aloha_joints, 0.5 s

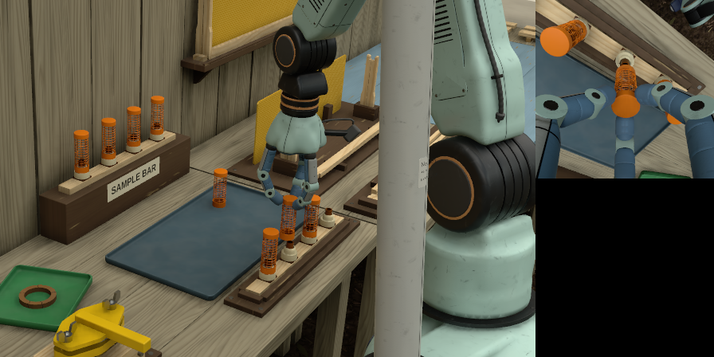R joints 4 10 131 1 31 -119, 335 -26 139, 0 0 -100, -41 91 0, 21, tips 0 -17 147, 16 9 147, -16 10 146. Torso joints 277. Base. Camera -594 898 776, 66 -62 -42, -66 -75 7
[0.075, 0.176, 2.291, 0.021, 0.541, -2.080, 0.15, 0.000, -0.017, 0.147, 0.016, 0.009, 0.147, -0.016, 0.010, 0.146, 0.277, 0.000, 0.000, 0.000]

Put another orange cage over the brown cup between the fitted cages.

[0.088, 0.228, 2.315, 0.018, 0.458, -2.091, 0.04, 0.000, -0.011, 0.143, 0.008, 0.004, 0.143, -0.008, 0.005, 0.142, 0.277, 0.000, 0.000, 0.000]
